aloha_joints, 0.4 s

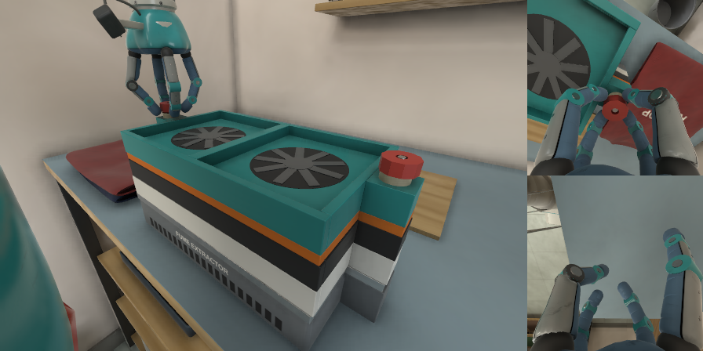R joints 87 44 -59 110 97 -101 121, 397 -115 229, 0 0 -100, 80 -61 0, 20, tips 0 -20 123, 75 0 122, 0 14 124, -32 0 123. L joints 36 115 -42 128 -73 71 -161, 299 456 167, -1 -1 -100, -98 19 0, 29, tips 0 21 122, 21 0 123, 0 -21 122, -21 0 122. Torso joints 422. Base. Head 47 27. Camera 139 67 244, 61 65 -45, 73 -68 0
[0.628, 2.006, -0.726, 2.229, -1.283, 1.246, -2.814, 0.23, 0.000, 0.021, 0.122, 0.021, 0.000, 0.123, 0.000, -0.021, 0.122, -0.021, 0.000, 0.122, 1.512, 0.774, -1.030, 1.915, 1.702, -1.767, 2.115, 0.16, 0.000, -0.020, 0.123, 0.075, 0.000, 0.122, 0.000, 0.014, 0.124, -0.032, 0.000, 0.123, 0.422, 0.000, 0.000, 0.000, 0.820, 0.470]

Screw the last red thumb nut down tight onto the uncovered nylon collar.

[0.628, 2.006, -0.727, 2.229, -1.283, 1.245, -2.811, 0.30, 0.000, 0.026, 0.123, 0.026, 0.000, 0.123, 0.000, -0.025, 0.123, -0.026, 0.000, 0.123, 1.512, 0.774, -1.030, 1.915, 1.702, -1.767, 2.115, 0.16, 0.000, -0.020, 0.123, 0.075, 0.000, 0.122, 0.000, 0.014, 0.123, -0.032, 0.000, 0.123, 0.422, 0.000, 0.000, 0.001, 0.817, 0.471]
